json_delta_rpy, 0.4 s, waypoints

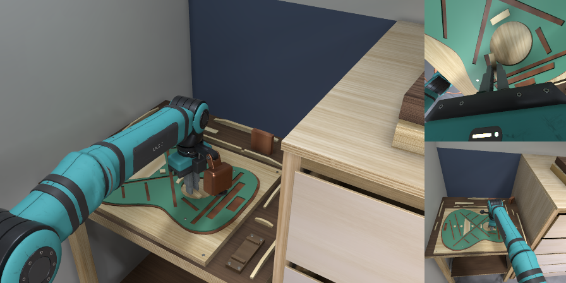R 616 -113 42, 1 0 -100, 83 -55 1, 9. Camera -284 -397 822, 80 20 -56, 23 -97 -2

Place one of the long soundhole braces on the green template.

{"arm": {"position": {"x": -20.3, "y": 1.8, "z": -15.5}, "rotation": {"roll": 0.3, "pitch": 0.3, "yaw": -1.7}, "grip": 0.00}}
